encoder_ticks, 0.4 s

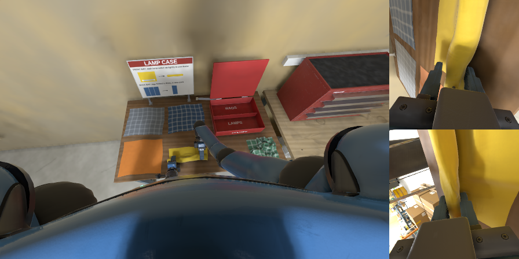R joints -19 19 48 14 -110 -72, 329 -80 30, -71 0 -71, 71 0 -71, 24. L joints -51 -30 97 -48 -47 -12, 321 111 31, 71 0 -71, -71 0 -71, 43. Torso joints 834. Base. Head -6 63. Camera 91 -7 920, 45 -5 -89, -10 -99 0
1837,2263,2592,2205,798,1228,24,1470,1712,3153,1498,1516,1916,43,834,0,0,2048,1982,2764

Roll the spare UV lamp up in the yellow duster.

1837,2262,2595,2205,797,1228,19,1476,1714,3149,1495,1523,1915,38,834,0,0,2048,1981,2764
